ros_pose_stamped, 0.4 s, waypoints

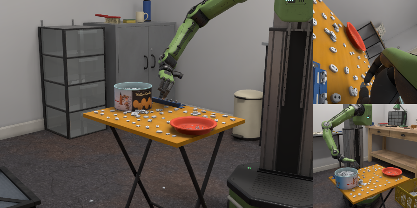R 330 -490 46, 51 -12 -85, 71 61 34, 3, tips 18 33 107, 18 59 108, 7 44 67, -10 42 59. Base. Camera 1870 223 444, -87 -42 -24, -43 90 1
pose: {position: {x: 0.3304, y: -0.4903, z: 0.0459}, orientation: {x: 0.438, y: 0.856, z: 0.064, w: 0.268}}
gripper: {position: 0.0035}
thumb: {thumb_x: 0.0178, thumb_y: 0.0327, thumb_z: 0.1067}
index: {index_x: 0.0182, index_y: 0.0588, index_z: 0.1080}
middle: {middle_x: 0.0068, middle_y: 0.0436, middle_z: 0.0672}
ring: {ring_x: -0.0099, ring_y: 0.0417, ring_z: 0.0595}
base: {forward: 0.0000, left: 0.0000, turn_left: 0.000}

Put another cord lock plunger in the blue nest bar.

pose: {position: {x: 0.3035, y: -0.5082, z: 0.0542}, orientation: {x: 0.280, y: 0.857, z: 0.053, w: 0.429}}
gripper: {position: 0.0000}
thumb: {thumb_x: 0.0185, thumb_y: 0.0353, thumb_z: 0.1052}
index: {index_x: 0.0184, index_y: 0.0557, index_z: 0.1063}
middle: {middle_x: 0.0068, middle_y: 0.0436, middle_z: 0.0671}
ring: {ring_x: -0.0099, ring_y: 0.0417, ring_z: 0.0594}
